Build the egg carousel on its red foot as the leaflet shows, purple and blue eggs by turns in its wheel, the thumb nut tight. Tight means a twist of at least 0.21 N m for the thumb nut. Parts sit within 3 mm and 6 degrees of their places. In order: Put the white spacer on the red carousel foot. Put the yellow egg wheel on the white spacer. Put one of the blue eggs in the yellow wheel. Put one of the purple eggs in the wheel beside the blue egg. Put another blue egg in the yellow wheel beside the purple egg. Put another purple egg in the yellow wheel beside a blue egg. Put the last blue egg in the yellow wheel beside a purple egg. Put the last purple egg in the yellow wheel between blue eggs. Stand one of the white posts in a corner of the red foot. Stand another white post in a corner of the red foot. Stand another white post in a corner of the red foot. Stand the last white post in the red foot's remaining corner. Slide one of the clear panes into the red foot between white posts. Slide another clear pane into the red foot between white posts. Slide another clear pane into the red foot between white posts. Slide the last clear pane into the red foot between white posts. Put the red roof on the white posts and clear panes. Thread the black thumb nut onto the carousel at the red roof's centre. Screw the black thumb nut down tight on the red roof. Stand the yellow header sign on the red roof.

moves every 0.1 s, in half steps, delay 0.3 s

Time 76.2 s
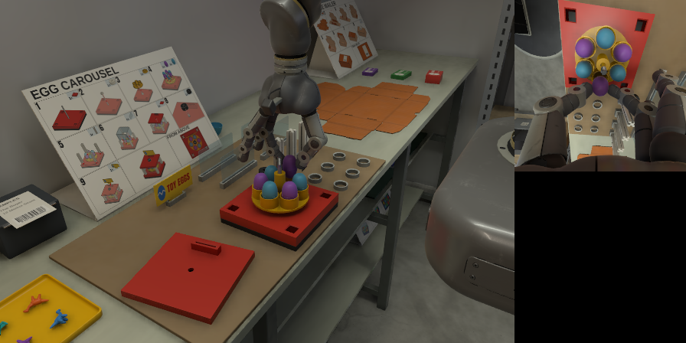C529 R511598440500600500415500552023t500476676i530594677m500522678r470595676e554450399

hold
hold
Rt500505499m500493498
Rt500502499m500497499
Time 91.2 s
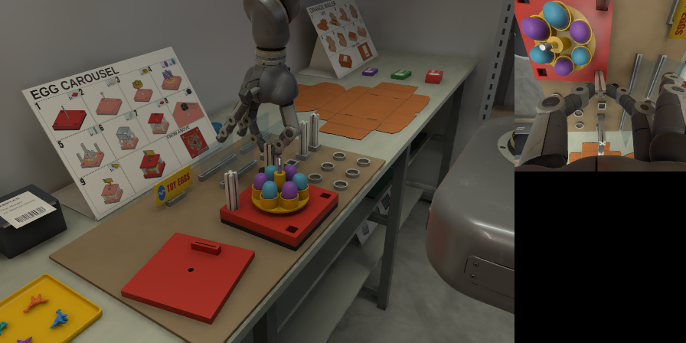C529 R501598454496600503418495557012t500481675i530607671m500516678r470595676e552456406

hold
R500500500
Rt500507498m500489496
Rt500501500m500499500
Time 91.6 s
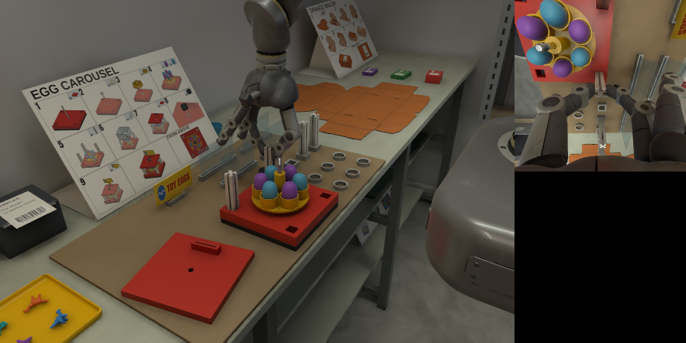C529 R501599454496600503418495557012t500481675i530607671m500516678r470595676e552456407

Rt500498500m500501500
Rt500497500m500502500
Rt500496500m500503500
Rt500494500i500505497m500506500r500508496
Rt500496500i500511492r500517490
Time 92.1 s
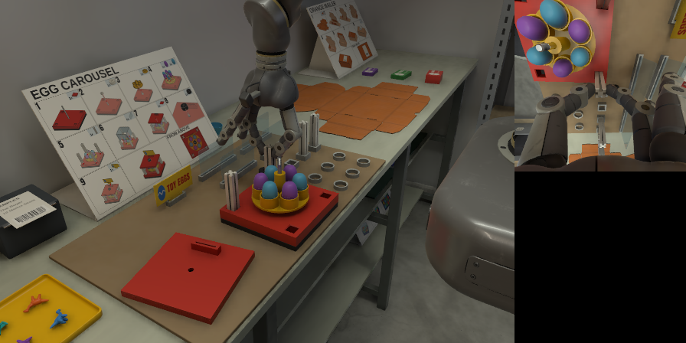C529 R501599454496600503418495557016t500479676i530607671m500518679r470595676e552456407

Rr500517490
Ri500506495r500516489
Ri500505495r500514490
R500486502i500507494r500510492
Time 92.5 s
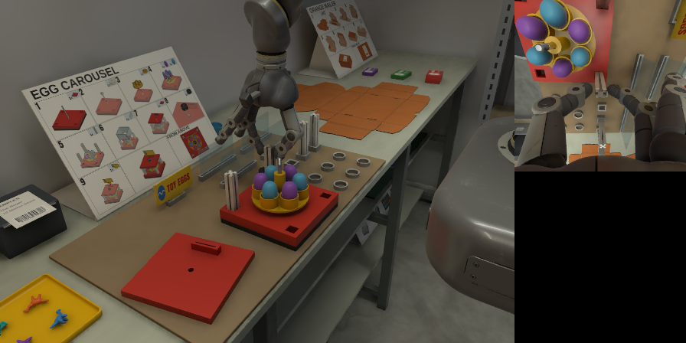C529 R501599454496600503418495557026t500474676i530613667m500523678r470607670e552456407

R502462504i500508494r500506495
R513452521
R529458548
R541478574i500501499r500501499
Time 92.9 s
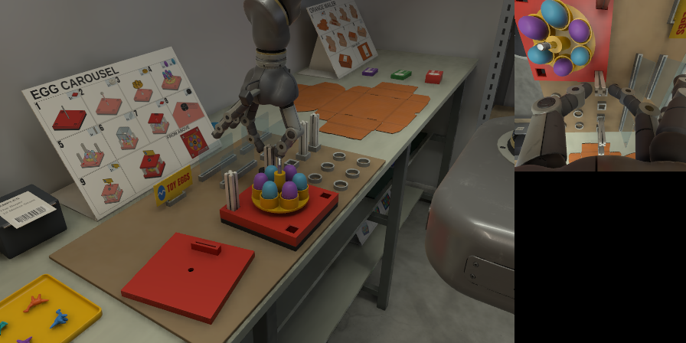C529 R501597455496600503418495557027t500474676i530622660m500524679r470622659e552456407

R547498583
R549512585
R549516583
R547514579
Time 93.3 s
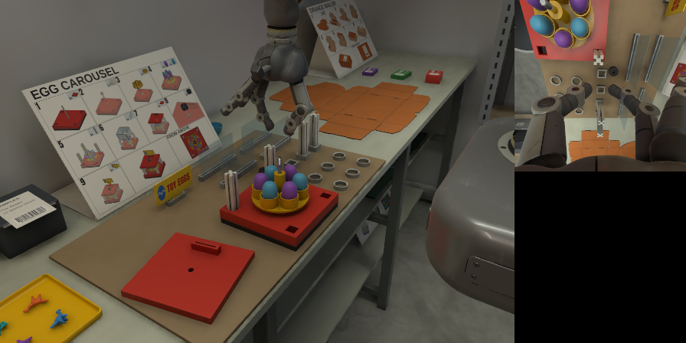C529 R508590467496600503418495557027t500474676i530623658m500524679r470624657e557454407

R543512574
R536510562
R525508545
R516504527
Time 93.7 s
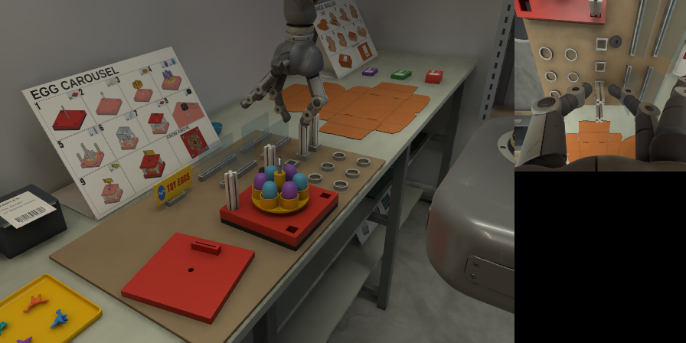C529 R518593485496600502418495557027t500474676i530623658m500524679r470624657e562462416

hold
R500500502
hold
hold
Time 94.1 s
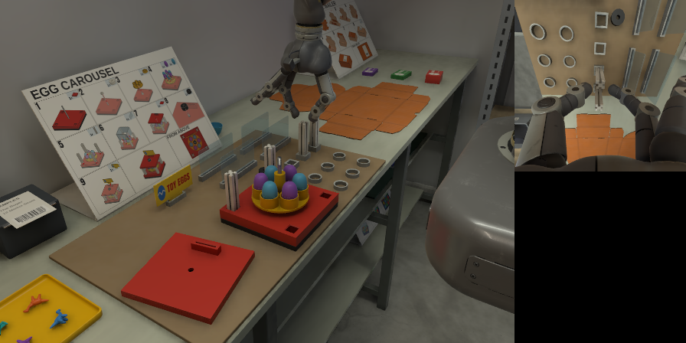C529 R523594493496600502418495557027t500474676i530623658m500524679r470624657e565467421

hold
hold
R498498498
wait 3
R500518500500500498500
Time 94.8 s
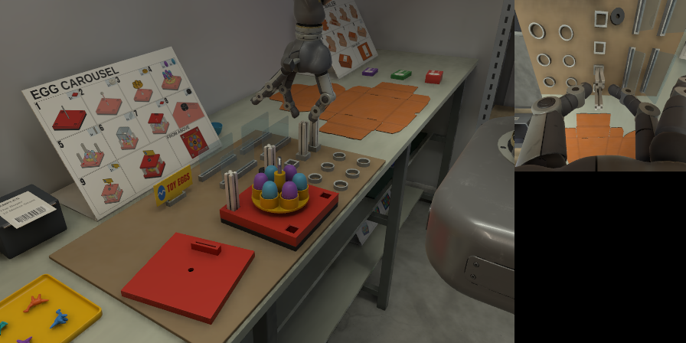C529 R523594493496600503418495557027t500474676i530623658m500524679r470624657e564467421

R500536500
R498538500
R500528500
R502514500
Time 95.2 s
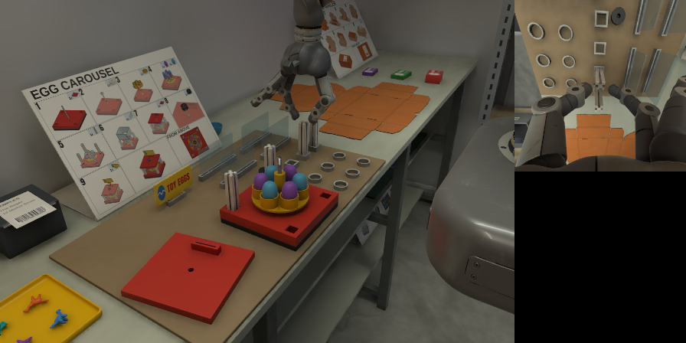C529 R523597493496600503418496557027t500474676i530623658m500524679r470624657e564468421

hold
hold
hold
Rt500505500m500494500
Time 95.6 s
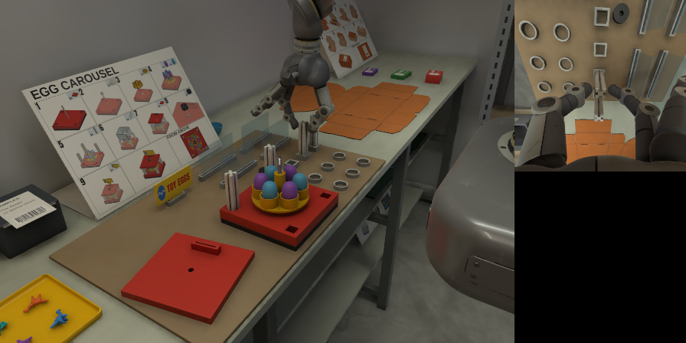C529 R523602493497600503418496557027t500474676i530623658m500524679r470624657e563471424

hold
Rt500505500m500494500
Rt500505500m500494500
Rt500505500m500494500
Rt500502499i500501499m500495498
Rt500507497i500498501m500487494r500495504
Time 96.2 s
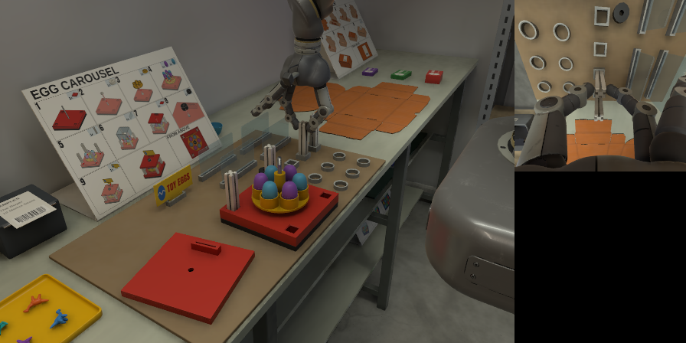C529 R523602493497600503418496557018t500478676i530623658m500519679r470624657e563471424

Rt500512494i500495505m500480490r500493506
R500484498t500514494i500492506m500479490r500492506
R500458496t500514494i500493506m500478490r500492506
R503440478i500492506r500492506
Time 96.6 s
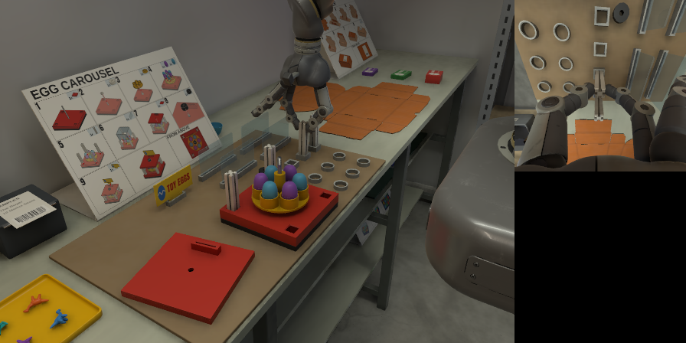C529 R523602493497600503418496557013t500480676i530620661m500516678r470622659e563471424

R507440443t500514495i500492505r500492505e519442453
R507456413i500493505r500492505
R508476397i500495503r500492505
R509492393i500496502r500492505
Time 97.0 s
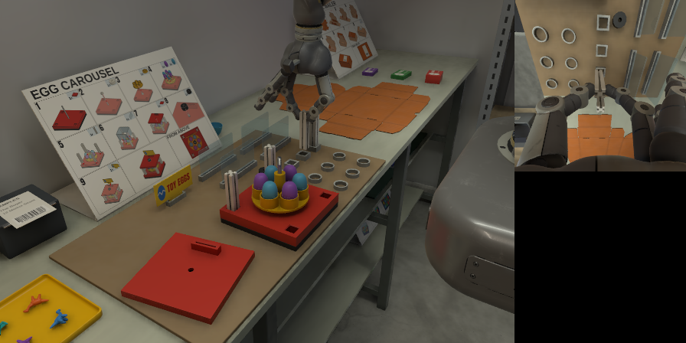C529 R523592489496600503418495557012t500481675i530611668m500516678r470612667e564466420

R511498391i500499500r500492505
R511496391i500498501r500492504
R509496391i500496502r500495502
R510500395
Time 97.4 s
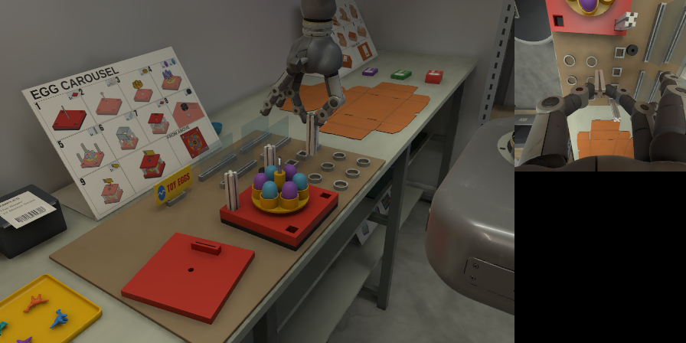C529 R525588467496600504418495557012t500481675i530604673m500516678r470602673e567452406

R510504403i500496502m500479491r500498501
R507512423
R503524454i500497501
R501524482
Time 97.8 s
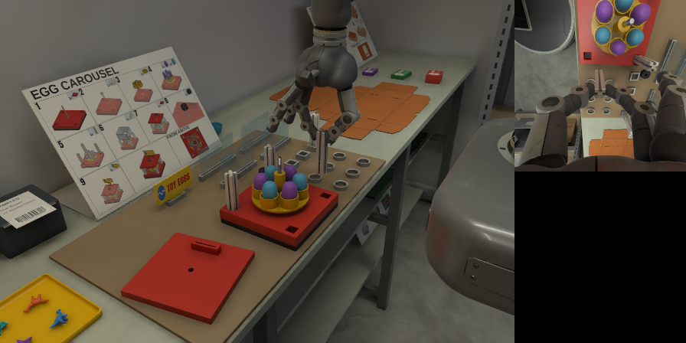C529 R528588444496600504418495557012t500481675i530600674m500516678r470596676e568443393

R500514496496500500500i500497501
hold
hold
hold
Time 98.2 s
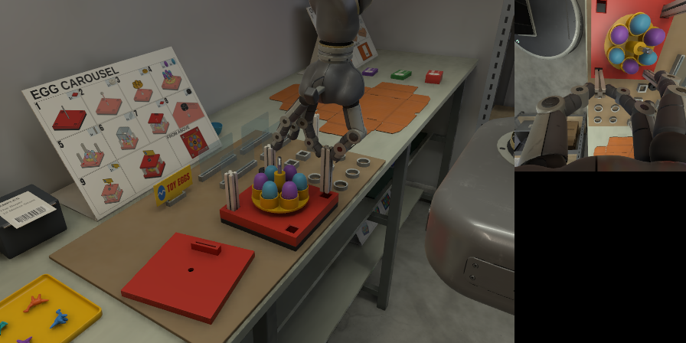C529 R528592435497600503418495557012t500481675i530597675m500516678r470595677e566441389

R500508500502500500500
R500516500504502498500
R500522500
R498522500
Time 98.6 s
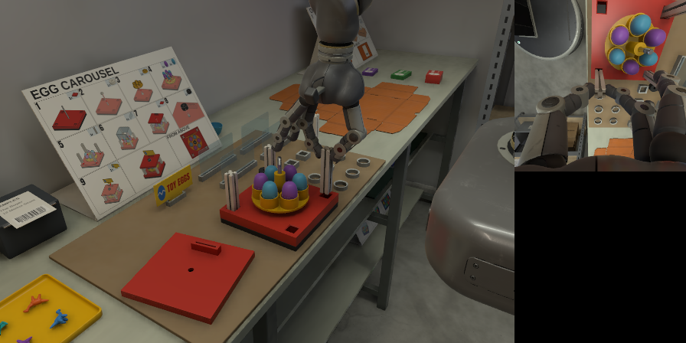C529 R528592435496600502418496557012t500481675i530596676m500516678r470595677e567441390

R502522500
R500520500
hold
R500502500
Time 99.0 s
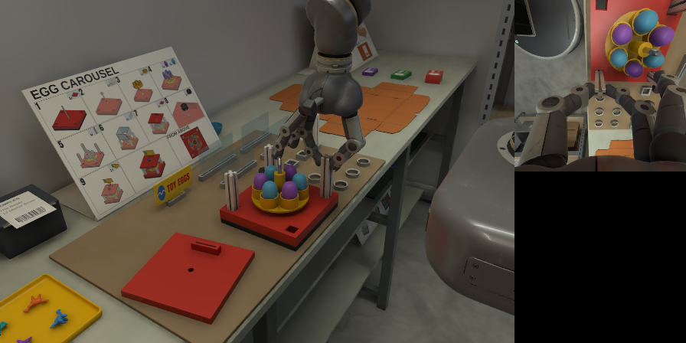C529 R528597435497600503419496558012t500481675i530596676m500516678r470595677e564443393

R502500500
hold
hold
hold
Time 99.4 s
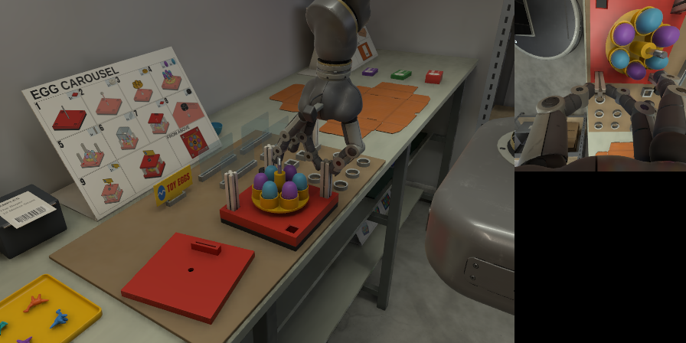C529 R528599435497600504419496558012t500481675i530596676m500516678r470595677e563445395

Rt500507498m500489496
Rt500501500m500499500
Rt500499500m500501500
Rt500497500m500502500
Rt500496499m500503499
Rt500494500i500508496m500506500r500509496
Ri500517491m500506500r500517491
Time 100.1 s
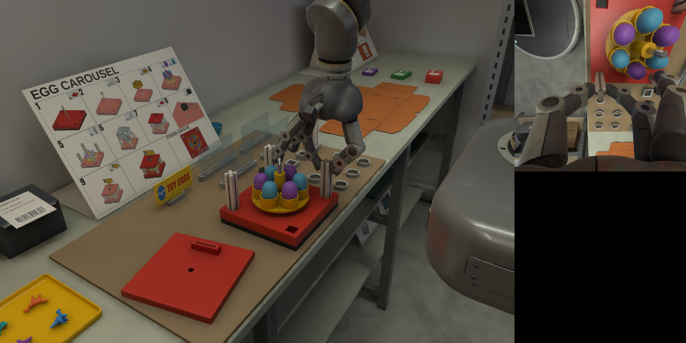C529 R528599435497600504419496558015t500479676i530596676m500518679r470595677e563444394

Rt500498500i500517490m500504500r500521487
Ri500516489m500501500r500518487
Ri500513490r500512491
R500486502i500510492r500508493
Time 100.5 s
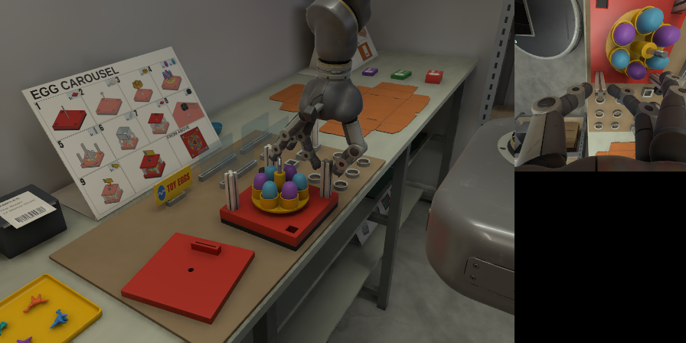C529 R528599435497600504419496558026t500474676i530608670m500524678r470607671e563445395

R500458504i500506495r500505496
R501442524
R501442556
R503462584
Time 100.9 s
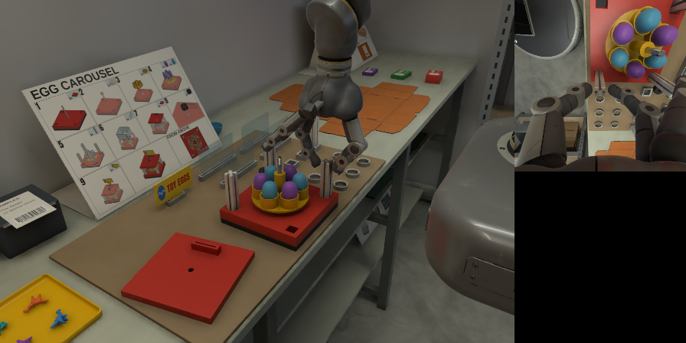C529 R528597435497600504419496558027t500474675i530622659m500524678r470622659e563444394

R504488600
R504506604e512538567
R504512604500500502500e510544570
R506516606500500502500
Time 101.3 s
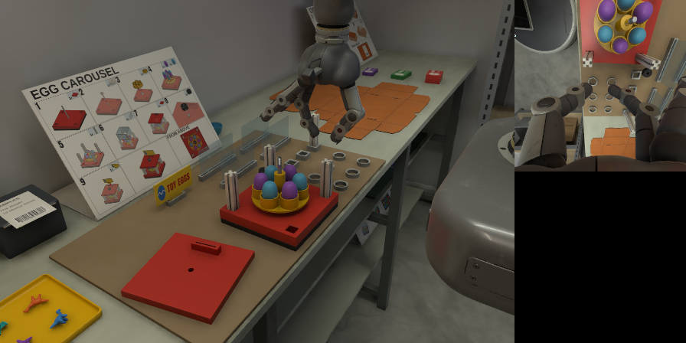C529 R529586449497600504418496558027t500474675i530624657m500524678r470625657e568442391

R504516604
R504516604
R504514604
R504514600
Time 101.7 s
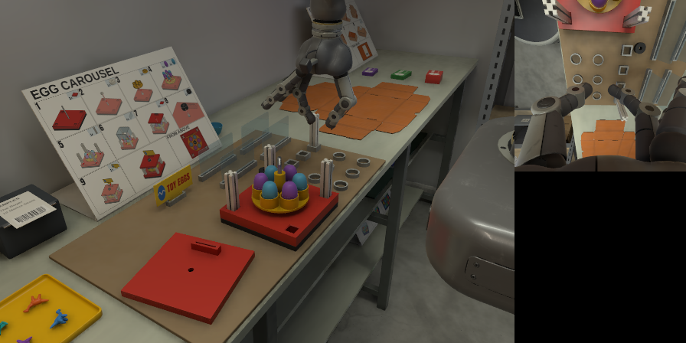C529 R530589472497600502418496558027t500474675i530624657m500524678r470625657e569451406

R504514592
R503512576
R501508554
R500504532
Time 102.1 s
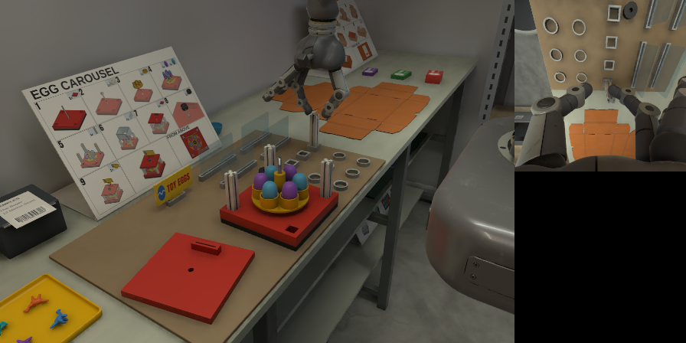C529 R531592494497600502418496558027t500474675i530624657m500524678r470625657e569464419

hold
hold
hold
R500518500500498500500
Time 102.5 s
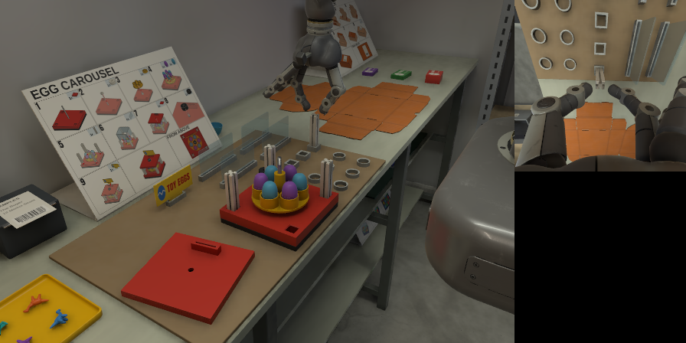C529 R531594505497600503418496558027t500474675i530624657m500524678r470625657e567473426

R500536502
R500538500
R500526500
R502514498
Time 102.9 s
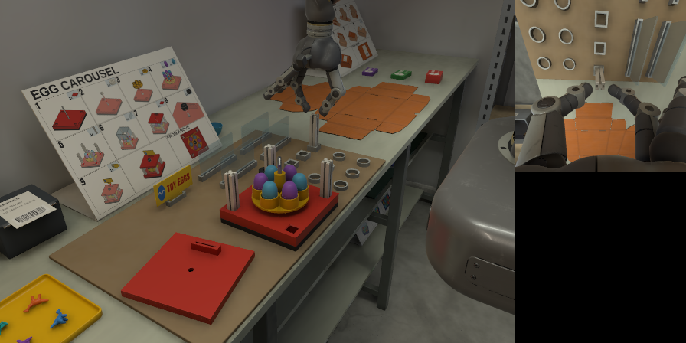C529 R531597505497600503418496557027t500474675i530624657m500524678r470625657e567474426

hold
R500500500
hold
Rt500503501m500495500
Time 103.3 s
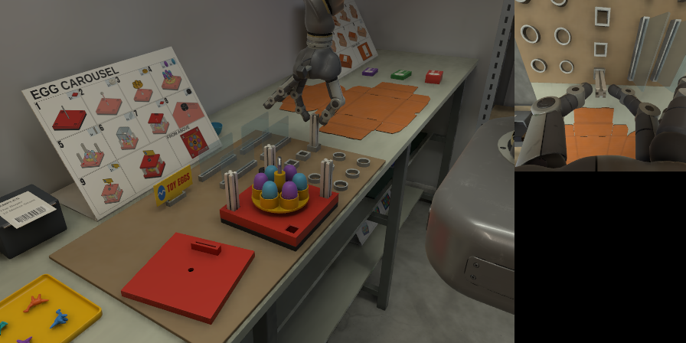C529 R531602505497600503418496557027t500474675i530624657m500524678r470625657e567477428

Rt500504501
Rt500504500m500495500
Rt500506500m500495500
Rt500506500m500495500
Rt500502500m500498500
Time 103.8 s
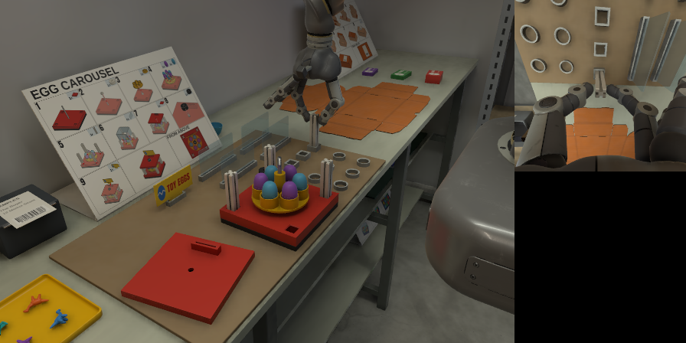C529 R531602505497600503418496557020t500477676i530624657m500520678r470625657e567477428

Rt500504498i500498501m500491496r500499501
Rt500509495i500494505m500483492r500495504
R500496500t500514494i500493506m500477490r500491507
R500474498i500492506m500479491r500492506
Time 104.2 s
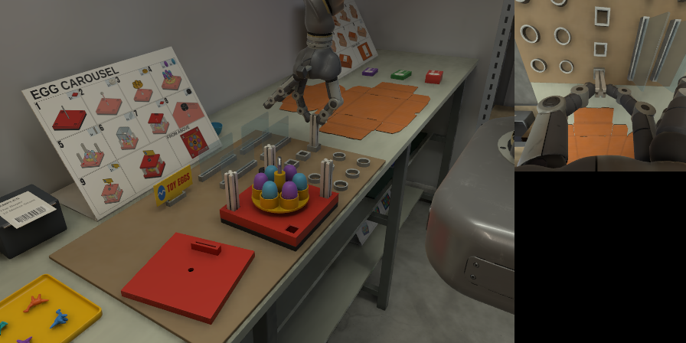C529 R531602505496600503418495557015t500480676i530624657m500518679r470625657e567477428

R497448490i500492506r500492506
R492440460i500492506r500492505
R483444427i500492505r500492505
R478452409i500492505r500492505e507430443
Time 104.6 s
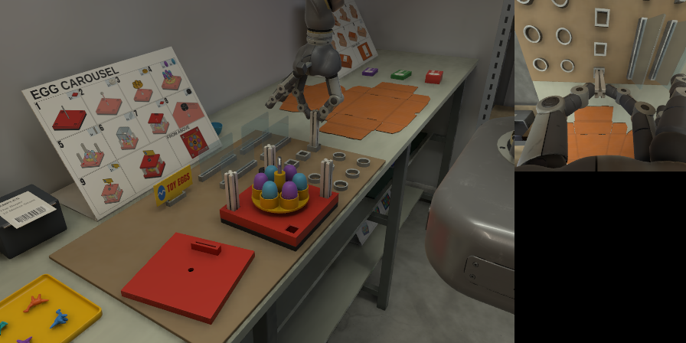C529 R531598505496600503418495557012t500481675i530615664m500516677r470616664e567476427

R478460403i500492505r500492505
R480466401i500492505r500492505
R476464401i500493504r500491504
R476464401
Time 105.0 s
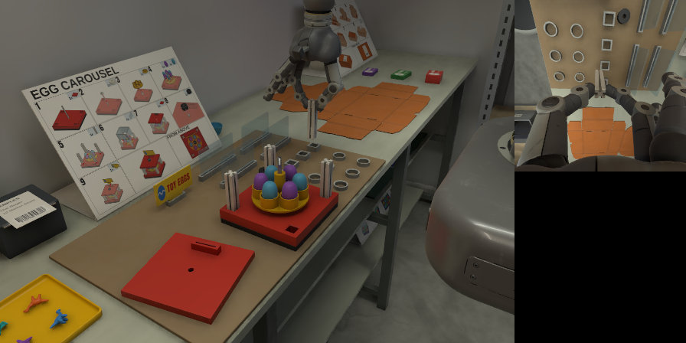C529 R527586489496600504418495557012t500481675i530606671m500516677r470606670e568462417

R478464401r500495502
R478464401
R476466401
R476470399
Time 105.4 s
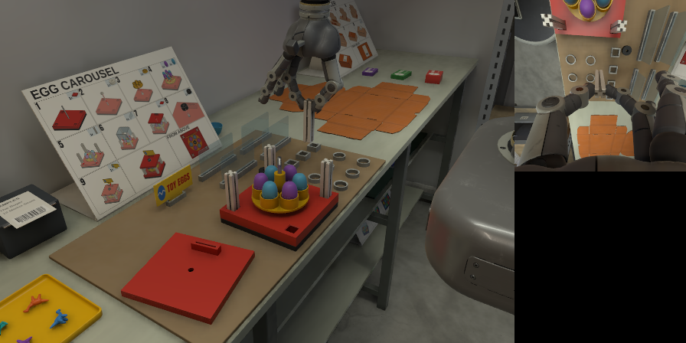C529 R523579467496600504418495557012t500481675i530598675m500516677r470596675e568449402

R476472399
R476478397
R476486397
R476502397
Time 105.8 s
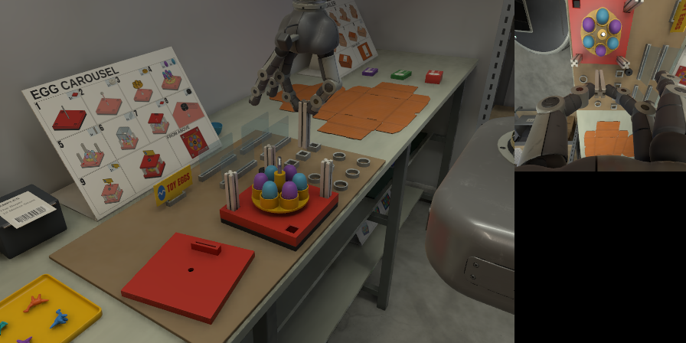C529 R518571445496600504418495557012t500481675i530598675m500516677r470595676e567439386

R478518401
R479542411
R483562427
R489576451
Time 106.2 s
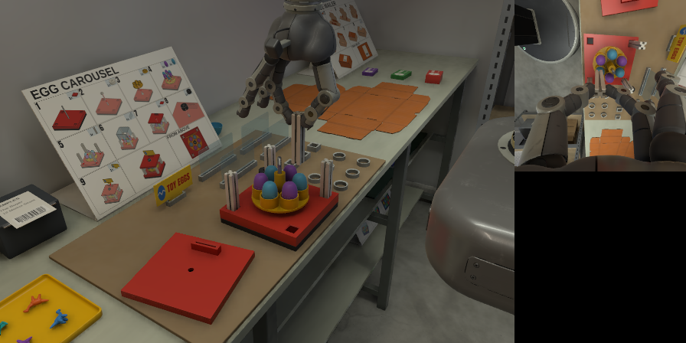C529 R512570422497600504418495557012t500481675i530598675m500516677r470595676e567434371

R492578472
R497562486
R500540494
R500518498
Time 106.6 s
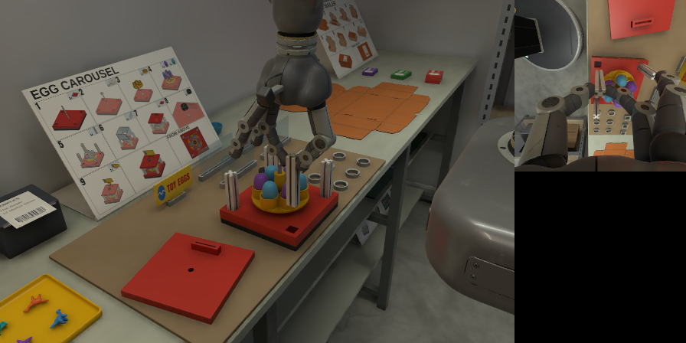C529 R509584408497600503418496557012t500481675i530598675m500516677r470595676e562435373

R502506500
R500500500
hold
hold
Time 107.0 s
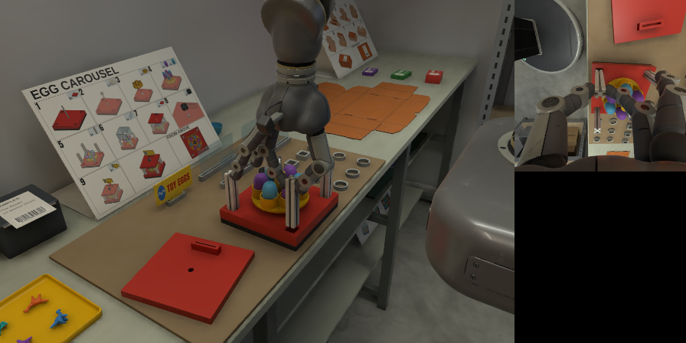C529 R509592407497600503418496557012t500481675i530598675m500516677r470595676e556438379

R498502502498502500500
R498506502
R498512500
R498516500e493508514
R500520500e489510517
